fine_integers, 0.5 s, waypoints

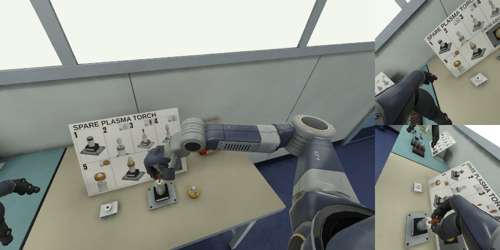R 431 -8 150, 0 1 -100, 54 84 1, 6, tips 15 33 124, 24 54 126, 6 53 125, -10 43 56, -22 42 51. L 378 333 212, 0 0 -100, -100 0 0, 96, tips 15 12 123, 21 -106 124, 4 -106 125, -13 -107 122, -28 -104 102. Base. Camera 115 -23 616, 75 -21 -63, -27 -96 0
43078,-760,14965,-8813,-30121,-120,571,1461,3287,12388,2445,5404,12558,635,5312,12523,-998,4295,5597,-2184,4164,5069,37806,33346,21223,22196,-22198,-14,9600,1506,1199,12309,2109,-10566,12423,400,-10620,12530,-1254,-10691,12154,-2814,-10437,10222,0,0,0

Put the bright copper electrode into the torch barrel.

43165,-463,13943,-8853,-30331,547,0,1571,4149,12156,2281,4818,12348,613,4981,12380,-1016,4318,5591,-2118,4083,5126,37833,33368,21208,22204,-22206,-11,9600,1506,1198,12309,2109,-10566,12423,400,-10620,12530,-1254,-10691,12154,-2814,-10437,10222,-15,9,1
